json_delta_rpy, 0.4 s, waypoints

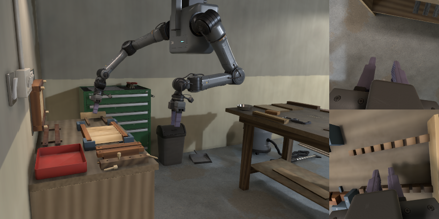R 529 -428 75, 25 21 -94, -2 -98 -22, 18. L 227 260 126, 11 3 -99, -4 -100 -4, 35. Base. Camera 819 1388 458, -42 -89 -20, -91 42 2

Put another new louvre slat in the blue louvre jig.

{"right": {"position": {"x": -6.2, "y": -99.9, "z": 5.8}, "rotation": {"roll": -12.7, "pitch": 0.4, "yaw": 0.0}}, "left": {"position": {"x": 0.0, "y": 0.0, "z": 0.1}}, "base": {"forward": 0.0, "left": 0.1, "turn_left": 0.0}}
